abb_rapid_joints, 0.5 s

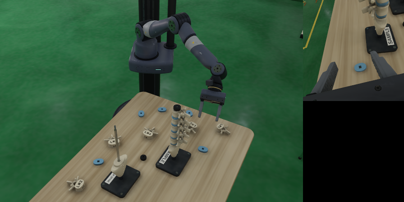R joints -38 67 39 -54 51 -100, 734 353 173, 77 -20 -61, -25 -97 0, 69. Torso joints 489. Base. Camera 1759 182 1089, -77 -7 -63, -8 100 0
MoveAbsJ [-38.3,67.3,38.7,-54.1,51.0,-99.9], vmax, fine, tool0;
g_MoveTo 68.6;
Set_torso [488.6];
Set_base [0.0,0.0,0.0];

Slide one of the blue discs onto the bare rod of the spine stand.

MoveAbsJ [-38.3,67.3,38.6,-54.1,51.0,-100.0], vmax, fine, tool0;
Set_torso [437.9];
